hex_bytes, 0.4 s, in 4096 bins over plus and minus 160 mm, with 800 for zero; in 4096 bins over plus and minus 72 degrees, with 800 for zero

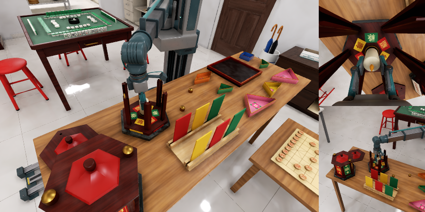R -47 467 504, 10 99 2, 22 0 -98, 38. Base. Camera 577, 3 69 72, 100 -5 0

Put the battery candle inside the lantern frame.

7F57FD89E800800800B23800800800
